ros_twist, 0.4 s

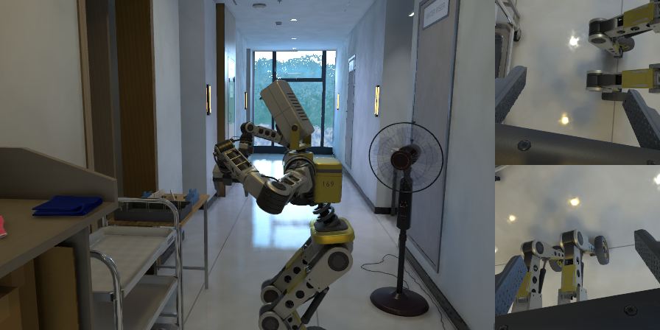R 316 -354 981, 12 22 -97, -9 -97 -23, 110. L 308 190 974, -7 -54 -84, -99 14 -1, 99. Base. Camera 147 1696 1312, 7 -99 -15, -100 -7 0

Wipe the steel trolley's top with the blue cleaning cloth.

right_twist: {linear: {x: 0.053, y: 0.052, z: 0.036}, angular: {x: 0.40, y: -0.15, z: 0.02}}
right_gripper: {position: 0.110}
left_twist: {linear: {x: 0.000, y: 0.000, z: 0.000}, angular: {x: 0.00, y: 0.00, z: 0.00}}
left_gripper: {position: 0.099}
cmd_vel: {linear: {x: 0.000, y: 0.000}, angular: {z: 0.000}}
